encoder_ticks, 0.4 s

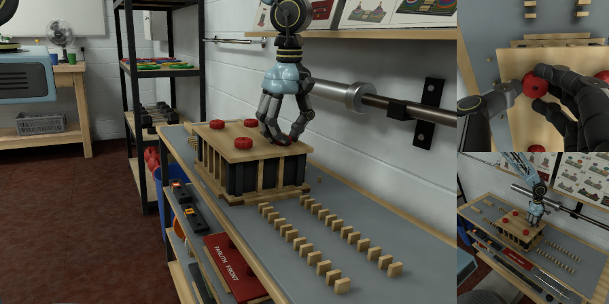R joints -18 47 -39 111 48 39 139, 680 -152 157, 1 1 -100, -98 19 -1, 35, tips 0 -27 176, 30 10 173, 0 32 179, -30 10 173. Torso joints 584. Camera 180 -800 389, 44 83 -33, 89 -47 1
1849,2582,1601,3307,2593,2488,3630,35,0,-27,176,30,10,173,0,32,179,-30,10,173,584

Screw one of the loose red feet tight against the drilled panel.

1844,2580,1597,3314,2598,2488,3646,36,0,-28,176,30,11,173,0,33,179,-30,10,173,584
